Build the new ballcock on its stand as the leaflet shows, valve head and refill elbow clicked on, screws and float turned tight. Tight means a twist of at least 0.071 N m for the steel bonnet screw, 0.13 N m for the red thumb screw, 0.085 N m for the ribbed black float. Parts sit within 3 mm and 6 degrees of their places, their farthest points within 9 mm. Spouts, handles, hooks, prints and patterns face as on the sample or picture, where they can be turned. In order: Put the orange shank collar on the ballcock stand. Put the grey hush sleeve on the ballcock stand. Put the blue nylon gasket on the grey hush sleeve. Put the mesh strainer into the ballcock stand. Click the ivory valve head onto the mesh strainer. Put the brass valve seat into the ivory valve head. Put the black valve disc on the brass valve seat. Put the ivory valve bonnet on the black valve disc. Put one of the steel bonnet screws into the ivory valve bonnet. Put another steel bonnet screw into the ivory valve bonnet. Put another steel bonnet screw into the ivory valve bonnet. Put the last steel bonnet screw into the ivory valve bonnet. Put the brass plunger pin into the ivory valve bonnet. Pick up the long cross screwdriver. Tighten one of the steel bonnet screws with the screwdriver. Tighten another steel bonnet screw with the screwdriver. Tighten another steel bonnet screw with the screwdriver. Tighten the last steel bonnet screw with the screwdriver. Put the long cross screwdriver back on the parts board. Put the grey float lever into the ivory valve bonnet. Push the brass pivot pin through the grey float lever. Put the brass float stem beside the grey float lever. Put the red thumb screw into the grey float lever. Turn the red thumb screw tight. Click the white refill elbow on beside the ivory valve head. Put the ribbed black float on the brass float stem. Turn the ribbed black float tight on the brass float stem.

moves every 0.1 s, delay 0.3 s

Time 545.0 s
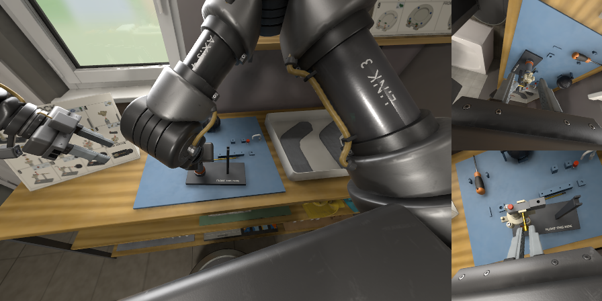C549 R480598330497586551600500505010e517496320 L425576318554583516472499596046e353532256 E484550

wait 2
R500500499500501500500
hold
R500499499499501500500
R500499501
R500499503499500500500
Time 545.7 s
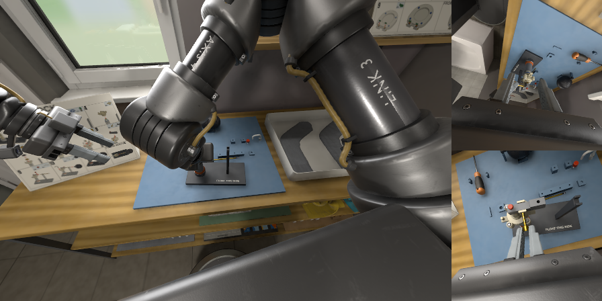C549 R480598330497586551600500505010e517496319 L425576318554583516472499596046e353532256 E484550

R500499505
R500500506
R500500500500500500500
hold
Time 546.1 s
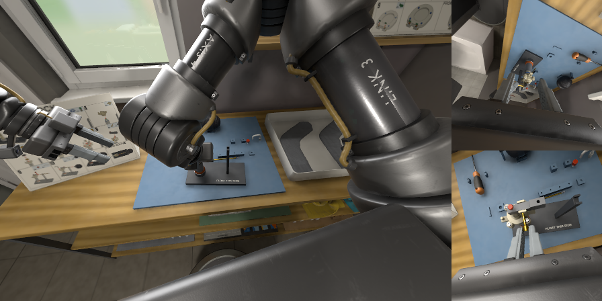C549 R480598330498587550600500504010e517496320 L425576318554583516472499596046e353532256 E484550

hold
hold
hold
hold
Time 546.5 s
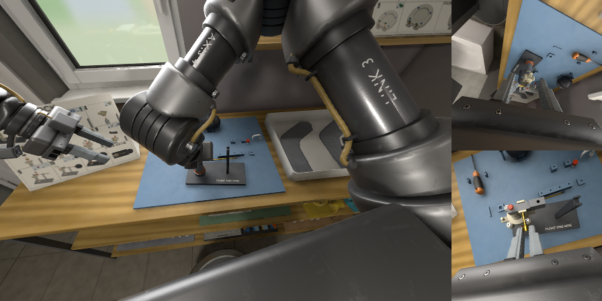C549 R480598331498587550600500504010e518496320 L425576318554583516472499596046e353532256 E484550

hold
R500500500501500500500
R500500499
R500499499500499500500
R500498499498498500500
R500498501
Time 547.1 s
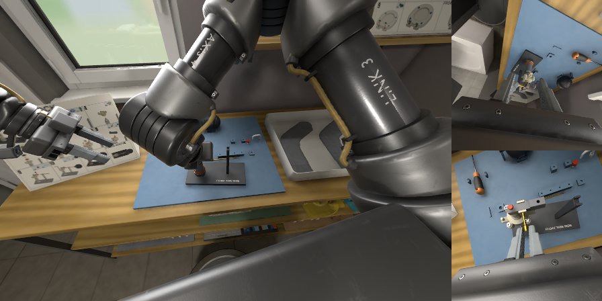C549 R480598330498586550600500504010e517496320 L425576318554583516472499596046e353532256 E484550

R500499503
R500500505
R500500507
R500500500500500500500
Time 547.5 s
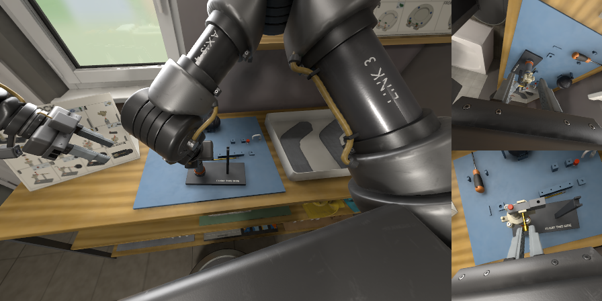C549 R480598330497587548600500505010e519496321 L425576318554583516472499596046e353532256 E484550

hold
hold
hold
hold
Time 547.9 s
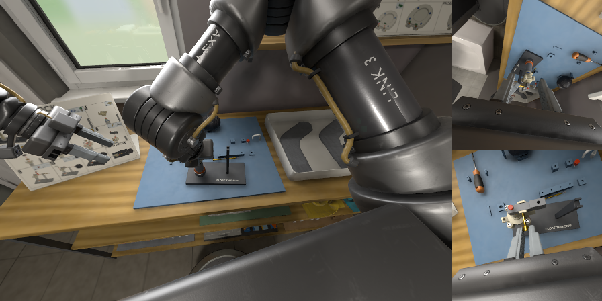C549 R480598331497588548600500505010e520497322 L425576318554583516472499596046e353532256 E484550

hold
R500500500501500500500
R501500499
R501499499
R500499499499499500500
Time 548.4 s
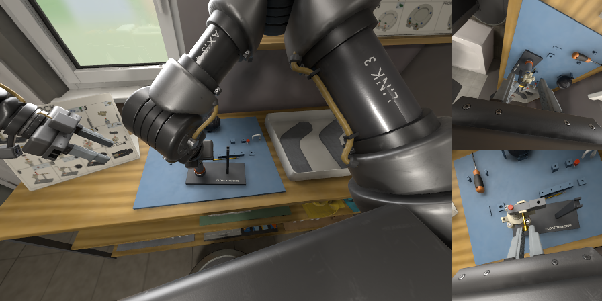C549 R480598331497587548600500505010e519496321 L425576318554583516472499596046e353532256 E484550

R500498500
R500499502
R500499504
R500500506
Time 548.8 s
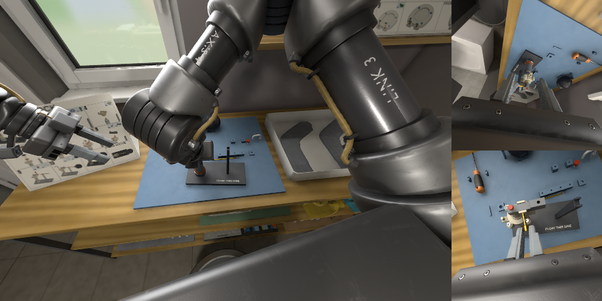C549 R480598331497587549600500506010e519496321 L425576318554583516472499596046e353532256 E484550

R500500500500500500500
hold
hold
hold
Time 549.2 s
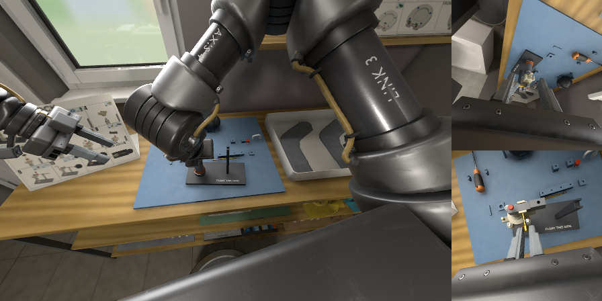C549 R480598331497588548600500506010e520497323 L425576318554583517472499596046e353532256 E484550

hold
hold
R500500500501500500500
hold
R500499499
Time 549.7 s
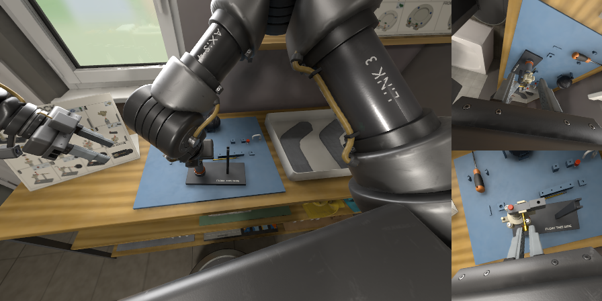C549 R480598331497588548600500506010e520497322 L425576318554583516472499596046e353532256 E484550

hold
hold
R500499501
R500499503
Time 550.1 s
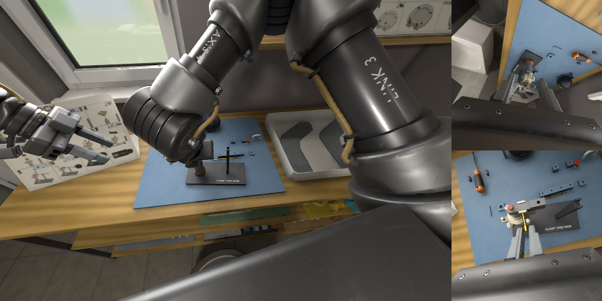C549 R480598331497587548600500506010e519496322 L425576318554583516472499596046e353532256 E484550

R499499505500500500500
R500500500
hold
hold
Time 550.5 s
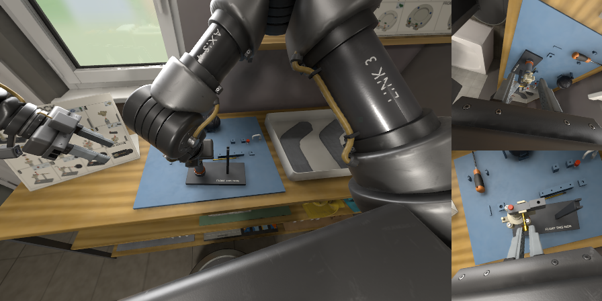C549 R480598331497588548600500507010e520497322 L425576318554583516472499596046e353532256 E484550

hold
hold
hold
R500499500
hold
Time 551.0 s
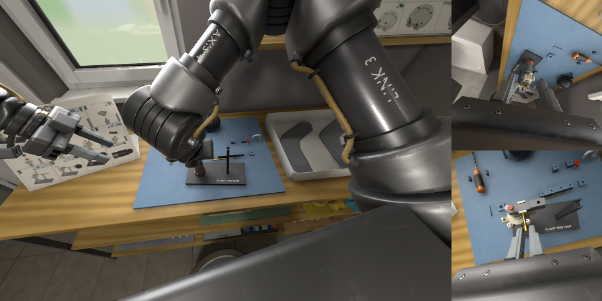C549 R480598331497587548600500506010e520497322 L425576318554583516472499596046e353532256 E484550

R500499499
R500499499500500501500
R499498499499499501500
R499498500
R500499502
